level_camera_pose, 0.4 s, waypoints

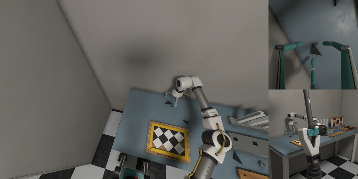R 345 814 405, 5 100 1, -92 5 -39, 81, tips 0 -47 200, 41 23 200, -41 23 200. Base. Camera 859, 0 83 55, 100 1 0
R586704351505600501408505461081t500500500i500500500m500500500 B500500500

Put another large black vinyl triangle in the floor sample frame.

R581706354501600500411500455048t500516500i486492500m514492500
